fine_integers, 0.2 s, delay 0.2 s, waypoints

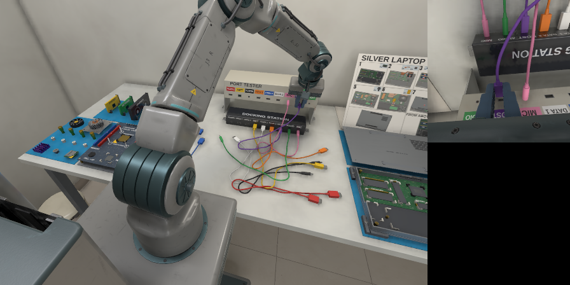R 662 -274 116, 36 1 -93, -1 100 0, 12. Base. Camera -144 -176 550, 73 24 -64, 29 -96 -3
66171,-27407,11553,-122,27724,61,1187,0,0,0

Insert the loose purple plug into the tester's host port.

66750,-27180,11662,-143,27718,65,0,12,0,3
